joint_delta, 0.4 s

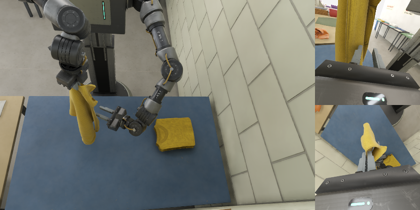R joints 136 -13 -130 69 -66 61 -74, 539 -7 1362, -4 -7 -100, -87 50 0, 3. L joints 72 24 -107 64 -15 72 47, 518 53 1087, -47 -87 -15, -88 47 0, 30. Torso joints 917. Base. Camera 976 158 2075, -44 17 -88, 7 99 15

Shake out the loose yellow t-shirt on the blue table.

R501499500500500501500503 L499501501502500498500500 B500500500
